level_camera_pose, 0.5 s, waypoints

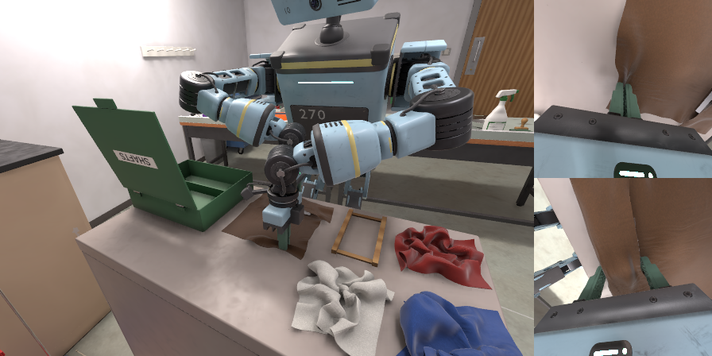R 60 403 647, 0 100 0, -48 0 -88, 62. L 22 407 467, 0 100 0, 48 0 88, 2. Base. Camera 420, -2 44 90, 100 5 0
R515601412500600500452500412062 L506602367500600500548500588002 B500500500

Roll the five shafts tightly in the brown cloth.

R515600411500600500452500412040 L506603367500600500548500588005
